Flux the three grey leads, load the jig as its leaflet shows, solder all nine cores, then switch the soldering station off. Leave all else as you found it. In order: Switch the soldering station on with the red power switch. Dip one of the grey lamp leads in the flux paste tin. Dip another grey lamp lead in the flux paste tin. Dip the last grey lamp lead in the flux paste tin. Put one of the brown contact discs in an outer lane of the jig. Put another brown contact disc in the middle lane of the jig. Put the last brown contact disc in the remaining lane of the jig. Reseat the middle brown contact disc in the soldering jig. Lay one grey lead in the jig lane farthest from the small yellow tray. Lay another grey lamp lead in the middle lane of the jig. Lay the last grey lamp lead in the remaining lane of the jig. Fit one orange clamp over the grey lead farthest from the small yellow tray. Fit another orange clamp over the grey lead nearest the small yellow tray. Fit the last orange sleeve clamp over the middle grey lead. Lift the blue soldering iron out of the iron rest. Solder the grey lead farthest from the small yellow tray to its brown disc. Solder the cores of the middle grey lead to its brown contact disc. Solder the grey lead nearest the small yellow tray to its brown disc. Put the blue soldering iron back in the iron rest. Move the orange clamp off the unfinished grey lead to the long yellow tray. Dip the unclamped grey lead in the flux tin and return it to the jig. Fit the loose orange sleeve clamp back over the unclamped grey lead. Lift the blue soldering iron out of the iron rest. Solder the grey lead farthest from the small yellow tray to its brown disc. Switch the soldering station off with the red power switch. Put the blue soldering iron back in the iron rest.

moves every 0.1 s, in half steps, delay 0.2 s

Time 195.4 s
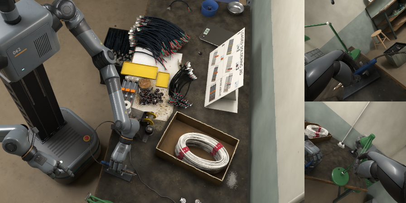C557 R420821368523597487585474454000t535577594i530610620m506540564r487537560e300788400 L475881399489595471533531589015t517468623i525436624m506435625r485431621e458806506

hold
hold
Lm500503499r500502500
hold
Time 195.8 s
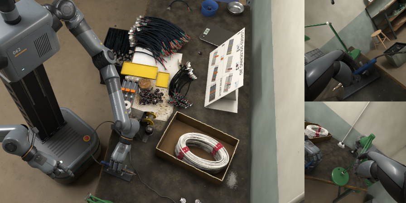C557 R420821368523597487585474454000t535577594i530610620m506540564r487537560e300788400 L475881399489595471533531589014t517467623i525436624m506435625r486432621e458806506

hold
hold
hold
hold
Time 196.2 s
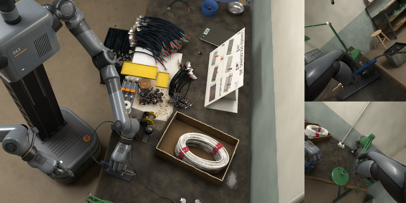C557 R420821368523597487585474454000t535577594i530610620m506540564r487537560e300788400 L475881399489595470533531589014t517467623i525436624m506436625r486433621e458806506

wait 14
Lt500495499r500502499
hold
hold
L500502500
L500504500
hold
R500500500 L498506499
hold
Lr500499500
hold
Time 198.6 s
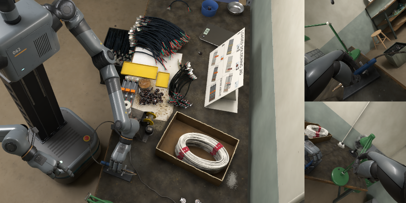C557 R420820368523597487585474454000t535577594i530610620m506540564r487537560e300788400 L475881399490595470533532589014t517467623i525436624m506436624r486434620e457806506

hold
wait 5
L500500500500500500500
hold
hold
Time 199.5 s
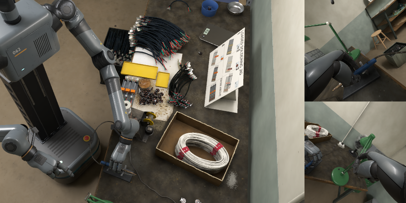C557 R420820368523597487585474454000t535577594i530610620m506540564r487537560e300788400 L475881399489595470533532589014t517467623i525436624m506435624r486434621e457806506

hold
L500500500
hold
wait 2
Lt501496499
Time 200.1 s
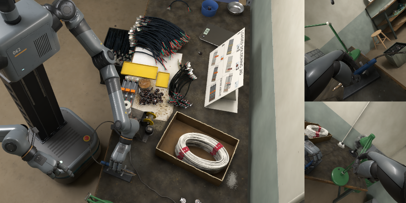C557 R420821368523597487585474454000t535577594i530610620m506540564r487537560e300788400 L475881399489595470533532589014t517467623i525436624m506435625r486434621e457806506

Lt500499500i500501500m500501500
Lt500501500i500499500m500499500
Lt500501500i500499500r500498500
Lt500502500i500498500m500498500r500497500
Lt500503500i500497500m500497500r500497500
Lm500497500r500499500
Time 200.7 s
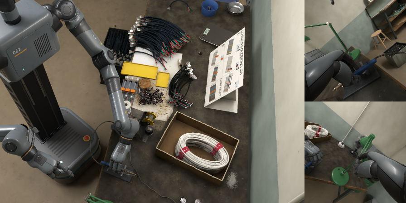C557 R420821368523597487585474454000t535577594i530610620m506540564r487537560e300788400 L475881399489595470533532589017t517468623i525435625m506435625r486433621e457806506

Li500498500r500502500
hold
Lm500501500r500503500
Li500501500
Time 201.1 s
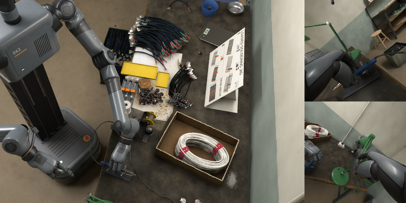C557 R420821368523597487585474454000t535577594i530610620m506540564r487537560e300788400 L475881399489595470533532589022t517471623i525432625m506431625r485432621e457806506

hold
hold
hold
L498506499
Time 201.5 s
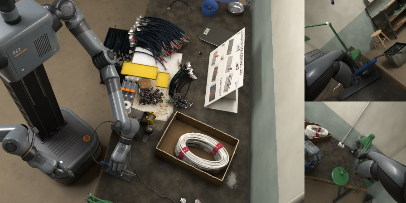C557 R420821368523597487585474454000t535577594i530610620m506540564r487537560e300788400 L475881399489595470533532589022t517471623i525433625m506432625r486433621e457806506

L496510499
hold
hold
hold
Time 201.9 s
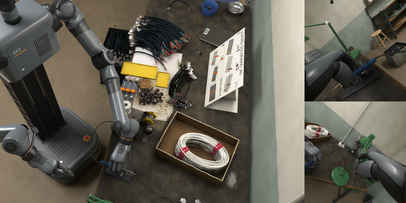C557 R420821368523597487585474454000t535577594i530610620m506540564r487537560e300788400 L474882399490595470533532589021t517471623i525433625m506432625r486433621e457806506

Lt500497500i500504500m500505500r500499500
hold
Lt500497500i500505500m500505500
Lt501495499i500503499m500502499
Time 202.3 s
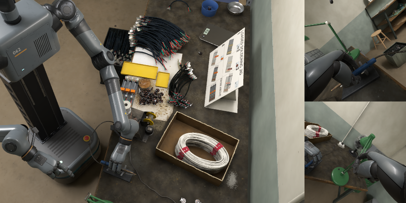C557 R420821368523597487585474454000t535577594i530610620m506540564r487537560e300788400 L474882399489595470533532589018t517470623i525435625m506435625r486433621e457806506

Lt502480493i499511496m500506497r500502500
Lt504466485i499518493m500510496r500504499
Lt505463481i498520491m500511495r500505499
Lt505467484i498521492m500513495r500505499
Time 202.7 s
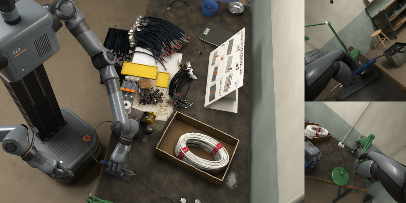C557 R420821368523597487585474454000t535577594i530610620m506540564r487537560e300788400 L474882399489595470533532589011t516465622i525438624m506437624r486434621e457806506

Li498521491
Lr500505499
Lt506468484r500505499
hold
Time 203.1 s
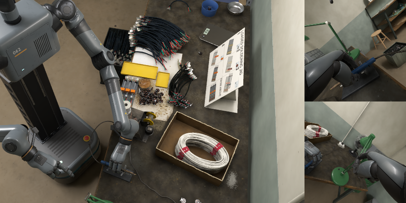C557 R420821368523597487585474454000t535577594i530610620m506540564r487537560e300788400 L474882399489595470533532589010t516464622i525438624m506437624r486435621e457806506

hold
hold
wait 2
Lr500505498
hold
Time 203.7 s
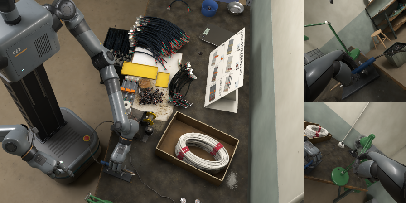C557 R420821368523597487585474454000t535577594i530610620m506540564r487537560e300788400 L474882399489595470533532589010t517464622i525438624m506437624r486435621e457806506

hold
L500482500
L499464502
L499448504502500499500
L499440510504500499500
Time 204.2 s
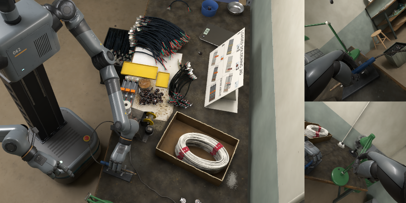C557 R420821368523597488585474454000t535577594i530610620m506540564r487537560e300788400 L474880398490595470533532589010t517464622i525438624m506438624r486436620e458806508

L499420518511500497500
L495408530519500493500
L493400536523500492500
L492400539523500494500
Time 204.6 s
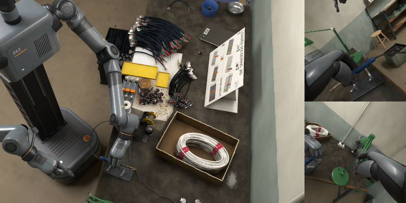C557 R420821368523597488585474454000t535577594i530610620m506540564r487537560e300788400 L474865402492597476533525591010t517464622i525438624m506438624r486436620e466803518

L494404546520500496500
L497414558520500498500
L501428573518502501500
L503444587515502507500
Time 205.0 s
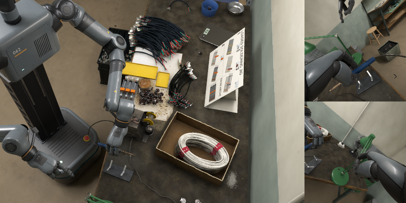C557 R420821368523597488585474454000t535577594i530610620m506540564r487537560e300788400 L473847410496599489534511593010t517464622i525438624m506438624r486436620e471798524

L505466600510502509500
R501502504 L507484607507502512500e505474592
R503514524499496496500 L509496607504504514500
R509528547498492493500 L509502607502504515500
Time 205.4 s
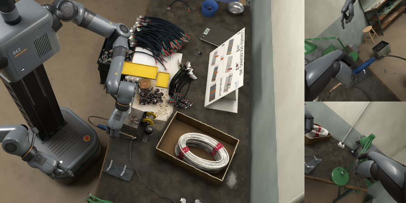C557 R420821368523597488585474454000t535577594i530610620m506540564r487537560e300788400 L473835431493600500535502594010t517464622i525438624m506438624r486436620e476791543

R513542567497488491500 L508504609502502515500
R517552582498486487500 L508504609502502515500
R517556589498484485500 L508504609502504515500
R517558589496484486500 L508504609502504515500
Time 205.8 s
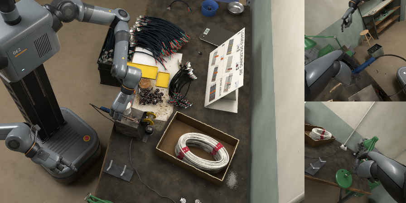C557 R422827379529595488586469460000t535577594i530610620m506540564r487537560e299797409 L475835454484599501536505593010t517464622i525438624m506438624r486437620e473785563

R517558589496484486500 L508506609502502515500
R519556589496484486500 L503512606503504518500
R519558587498484487500 L492522602503504524500
R517558587498484487500 L481532597503506530500
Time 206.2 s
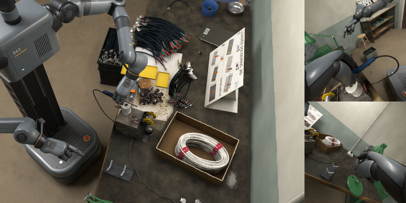C557 R426838395539591489586460470000t535577594i530610620m506540564r487537560e298805420 L476836474475597502537508592010t517464622i525438624m506438624r486437620e468778576

R517558587498484485500 L469544587502506534500
R517558589498484485500 L459552573503508537500t504468484m500512494r500503499
R517556589496484486500 L452556561505508537500
R519556587496484486500 L449558551505508537500
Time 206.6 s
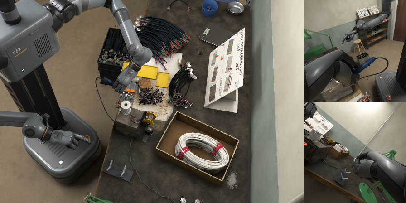C557 R431850414549587492585450481000t535577594i530610620m506540564r487537560e300813436 L472842494457590504538514591010t517464622i525438624m506438624r486437620e461776584

R520556586498486487500 L451564546504508535500
R524556585498486487500 L454568540503508530500
R533554585499488489500 L469564526504504520500e494540479
R542552582500490492500 L486552510503502509500e500528479
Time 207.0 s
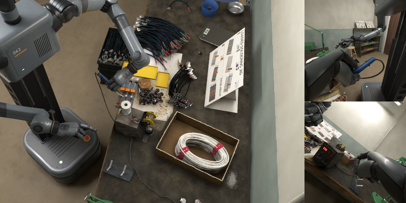C557 R435862433559581495580441491000t535577594i530610620m506540564r487537560e304818452 L461854507435575509538522590010t517464622i525438624m506438624r486437620e457784584

R554548577499494496500 L499530504
R562542571499496498500
R561534560
R554528548
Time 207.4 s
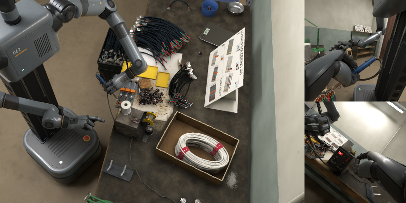C557 R447874452564577499577436498000t535577594i530610620m506540564r487537560e320822468 L457865510428568512538525589010t517464622i525438624m506438624r486436620e456791580

R542516525
R529506502
R514500494
hold
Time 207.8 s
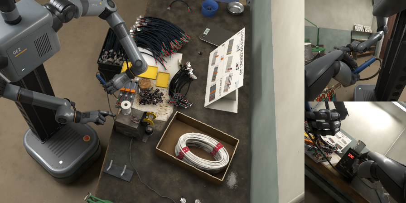C557 R458879460564576499576436499000t535577594i530610620m506540564r487537560e331822473 L457865510428569512538524589010t517464622i525438624m506438624r486436620e456791580

hold
hold
L500508494503500503500
L502514486505498506500
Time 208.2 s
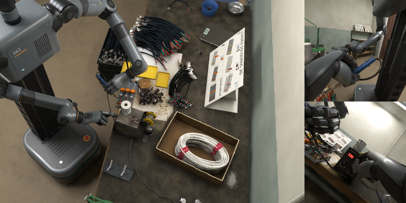C557 R459879460564577499577436499000t535577594i530610620m506540564r487537560e331823472 L457865510428569512538524589010t517464622i525438624m506438624r486436620e456791580

L501516484506498506500
L502514488505500506500
L500508494503500503500
L501502498
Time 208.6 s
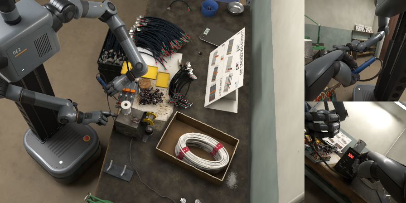C557 R459879460564577499577436499000t535577594i530610620m506540564r487537560e331823472 L457868508426566514536522590010t517464622i525438624m506438624r486436620e457795576

hold
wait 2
L500500500
L500502500
hold
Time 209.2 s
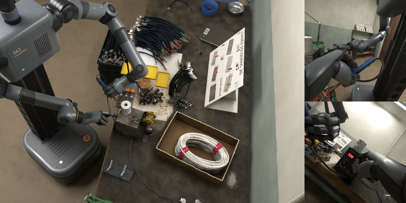C557 R459879460564577499577436499000t535577594i530610620m506540564r487537560e331823472 L457869507425565514536522591010t517464622i525438624m506438624r486436620e457795575

L500502500
hold
hold
L500502500
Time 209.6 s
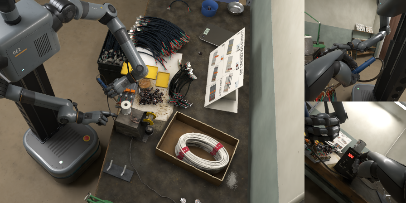C557 R459879460564577499577436499000t535577594i530610620m506540564r487537560e331823472 L457869507425565514536522591010t517464622i525438624m506438624r486436620e457795575

hold
L499502502
hold
L500502500
L500500500t504469485
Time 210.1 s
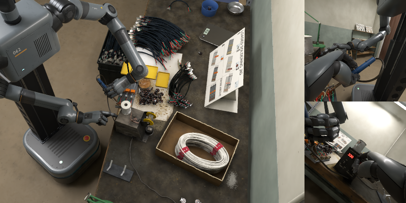C557 R459879460564577499577436499000t535577594i530610620m506540564r487537560e331823472 L457870507425565514536522591009t517464622i525438624m506438624r486436620e457796575

hold
hold
hold
hold
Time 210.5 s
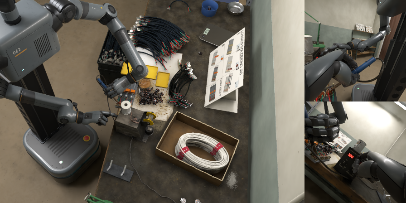C557 R459879460564577499577436499000t535577594i530610620m506540564r487537560e331823472 L457870507425565514536522591010t517464622i525438624m506438624r486436620e457796575

hold
L500494500
L499490502
L496490505
L492492506499498502500
L491496508
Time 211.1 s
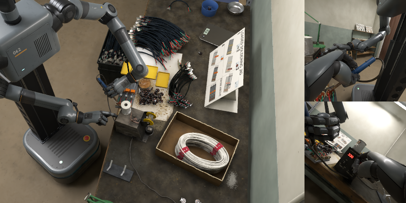C557 R459879460564577499577436499000t535577594i530610620m506540564r487537560e331823472 L457868508425565514536522591010t516464622i525438624m506438624r486436620e457795576

L494502506
L497506503
L498506501
L499506502
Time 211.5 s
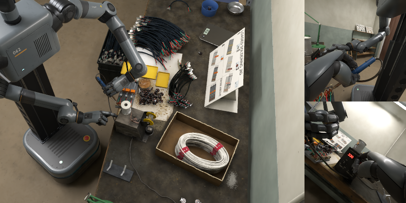C557 R459879460564577499577436499000t535577594i530610620m506540564r487537560e331823472 L456868508425565513535523591010t516464622i525438624m506438624r486436620e456794577

hold
L500502500
L500502500
hold
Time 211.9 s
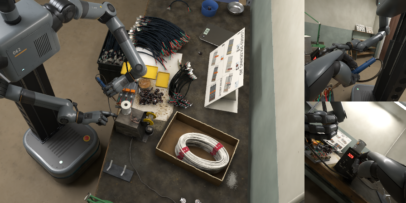C557 R459879460564577499577436499000t535577594i530610620m506540564r487537560e331823472 L456869509425565513535523591009t516464622i525438624m506438624r486435620e456795576

hold
hold
L500486500
L500476500
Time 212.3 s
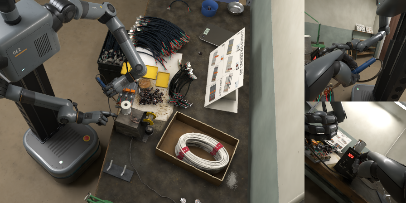C557 R459879460564577499577436499000t535577594i530610620m506540564r487537560e331823472 L456870509425565513535523591010t516464622i525438624m506438624r486435620e456795576

L499482502
L499492502
hold
hold
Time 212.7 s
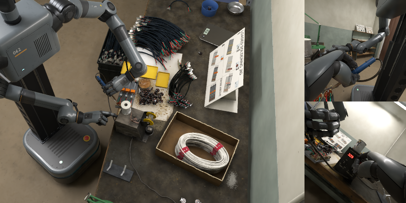C557 R459879460564577499577436499000t535577594i530610620m506540564r487537560e331823472 L456866509425565513535523591010t516464622i525438624m506438624r486435620e456793578

hold
L501504502
L503508505
L501510504
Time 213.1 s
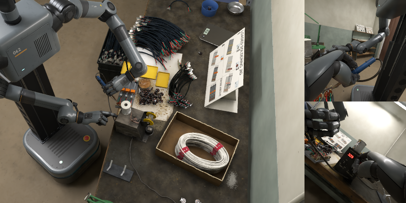C557 R459879460564577499577436499000t535577594i530610620m506540564r487537560e331823472 L456867509425564513535523591010t516464622i525438624m506438624r486435620e456794578

L499508502
L500506500
L500504500
L500504500
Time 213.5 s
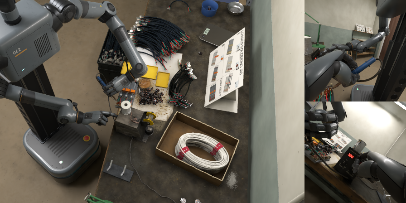C557 R459879460564577499577436499000t535577594i530610620m506540564r487537560e331823472 L456869509425564513535523591010t516464622i525438624m506438624r486435620e456795577

L500504500
hold
L499502502
hold
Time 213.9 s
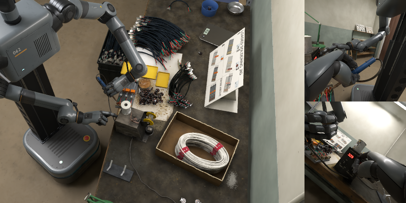C557 R459879460564577499577436499000t535577594i530610620m506540564r487537560e331823472 L456869509425565513535523591010t516464622i525438624m506438624r486435620e456795576

hold
hold
hold
L498496501t506470485
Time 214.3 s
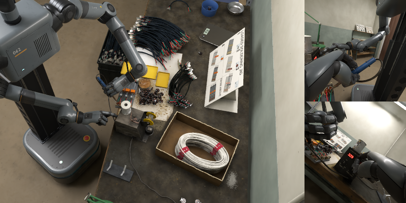C557 R459879460564577499577436499000t535577594i530610620m506540564r487537560e331823472 L456870509425565513535523591009t516464622i525438624m506438624r486435620e456795576

L498494501
hold
hold
L499502502
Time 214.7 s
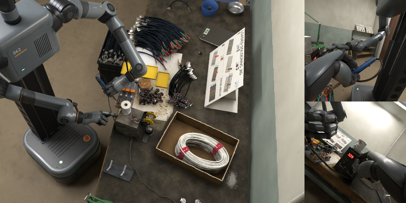C557 R459879460564577499577436499000t535577594i530610620m506540564r487537560e331823472 L456869509425565513535523591010t517464622i525438624m506438624r486436620e455795577

hold
L499502502
hold
hold
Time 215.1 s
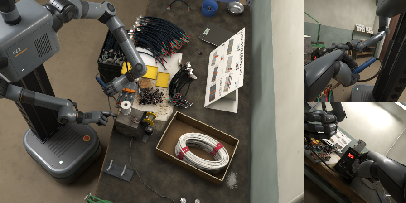C557 R459879460564577499577436499000t535577594i530610620m506540564r487537560e331823472 L456869509425565513535523591009t517464622i525438624m506438624r486436620e455795577

hold
hold
R505502497
R509502492
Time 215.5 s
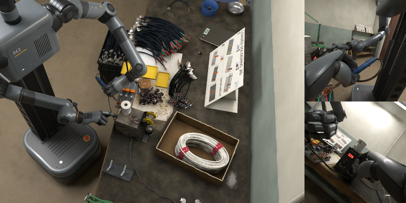C557 R459879460564577499577436499000t535577594i530610620m506540564r487537560e331823472 L456869509425565513535523591009t517464622i525438624m506438624r486436620e455795577

hold
R504502495
hold
hold
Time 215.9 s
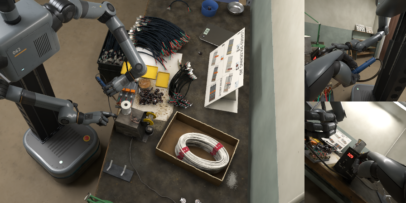C557 R460879459565576499576435499000t535577594i529609621m506540564r487537560e332823471 L456869510425565513535523591009t517464622i525438624m506438624r486436620e455795577

hold
Ri500502499
hold
hold
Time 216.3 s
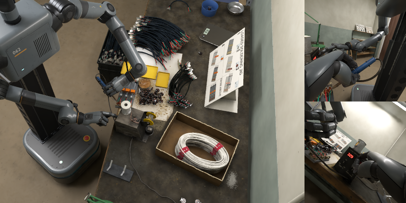C557 R460879459565576499576435499000t535577594i529609621m506540564r487537560e332823471 L456869510425565513535523591009t517464622i525438624m506438624r486436620e455795577

hold
hold
R496502499
R491502501i500502499 Lt505470486m500513494
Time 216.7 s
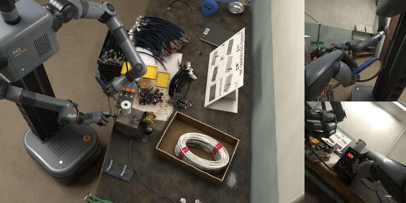C557 R460879459565576499576435499000t535577594i529609621m506540564r487537560e332823471 L456869510425565513535523591009t517464622i525438624m506438624r486436620e455795577

Ri500502500
R498500501i500500501
hold
hold
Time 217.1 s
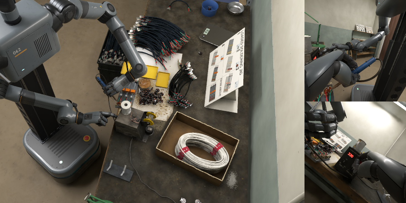C557 R459879459564577499576436499000t535577594i530612620m506540564r487537560e331823472 L456869509425565513535523591009t517464622i525438624m506438624r486436620e455795577

Ri500499500
hold
hold
hold
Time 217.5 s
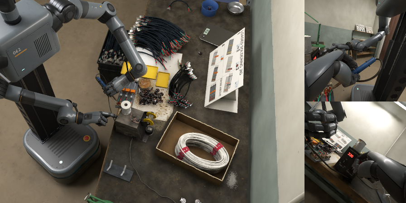C557 R458879459564577499577436499000t535577594i530610621m506540564r487537560e331823472 L456869509425565513535523591010t517464622i525438624m506438624r486436620e455795577

L500494500
L502490501
L505490504
L508494507
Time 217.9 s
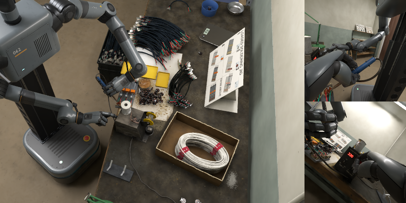C557 R458879459564577499577436499000t535577594i530610621m506540564r487537560e331823472 L456869509425565513535523591010t517464622i525438624m506438624r486436620e455795577

L508498507
L507502504
L503504503
L499506502
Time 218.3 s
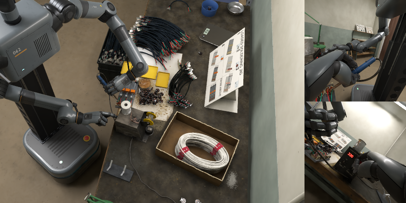C557 R458879459564577499577436499000t535577594i530610621m506540564r487537560e331823472 L458868511425565513535523591010t517464622i525438624m506438624r486436620e456794577

L500506500
L500504500
hold
hold
